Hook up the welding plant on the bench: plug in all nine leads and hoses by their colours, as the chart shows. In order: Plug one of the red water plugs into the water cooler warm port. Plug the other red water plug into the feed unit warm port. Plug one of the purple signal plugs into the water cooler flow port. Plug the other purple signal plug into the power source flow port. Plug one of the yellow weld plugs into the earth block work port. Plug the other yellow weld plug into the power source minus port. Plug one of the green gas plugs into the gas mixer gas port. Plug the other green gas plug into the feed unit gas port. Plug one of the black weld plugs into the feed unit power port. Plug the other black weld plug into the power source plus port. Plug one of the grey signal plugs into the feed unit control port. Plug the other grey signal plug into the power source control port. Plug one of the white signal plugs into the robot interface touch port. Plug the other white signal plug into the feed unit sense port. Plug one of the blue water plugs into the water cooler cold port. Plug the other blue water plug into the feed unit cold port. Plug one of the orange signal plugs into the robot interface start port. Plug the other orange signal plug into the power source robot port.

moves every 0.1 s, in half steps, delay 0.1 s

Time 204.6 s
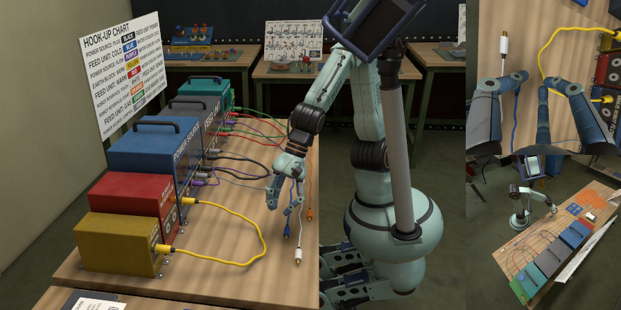C528 R529656462465586463413485546020t500465646i508504647m491505646e598564548

R543526428500462500500
R540532434499464498500
R535540445499470498500
R522544466499482498500
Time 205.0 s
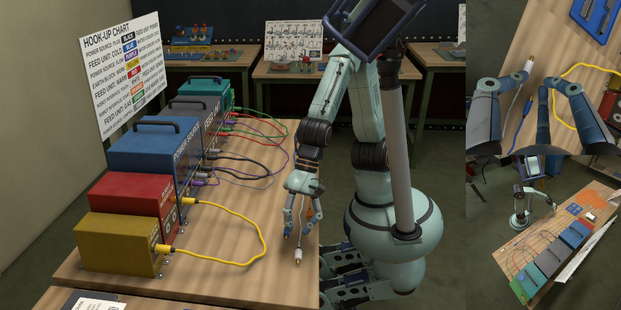C528 R538662448476586456404484522020t500465646i508504647m491505646e592565540

R510544485499492498500
R501526497
R500510500
hold
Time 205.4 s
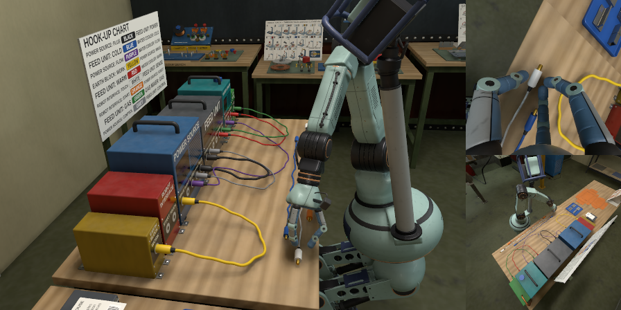C528 R539668446478587455403485519020t500465646i508504647m491505646e590566537

hold
hold
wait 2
R492512507
R487526510501498497500
